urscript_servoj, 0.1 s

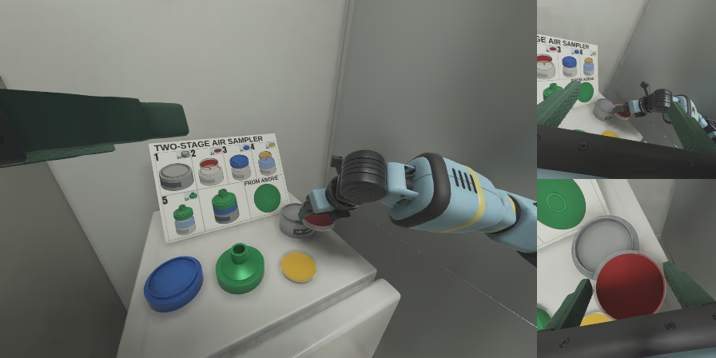R joints 123 56 -76 117 62 -86 -117, 588 -277 951, 61 -6 -79, -8 -100 1, 89. L joints 108 12 -20 141 -131 100 54, 410 44 1213, 70 -71 -7, -68 -70 22, 110. Torso joints 306. Base. Camera 234 -26 1240, 87 -26 -41, -29 -96 0
servoj([2.1534, 0.9839, -1.3274, 2.0383, 1.0784, -1.4975, -2.0459]) # right
rq_move(48) # right
servoj([1.8884, 0.2021, -0.3520, 2.4663, -2.2877, 1.7435, 0.9350]) # left
rq_move(0) # left
set_torso([0.306])
set_base([0.000, 0.000, 0.0000])

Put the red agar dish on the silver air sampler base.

servoj([2.1461, 0.9103, -1.3291, 1.9319, 1.0656, -1.4481, -2.1255]) # right
rq_move(61) # right
servoj([1.8894, 0.2017, -0.3514, 2.4664, -2.2868, 1.7438, 0.9353]) # left
set_base([0.000, 0.000, -0.0001])
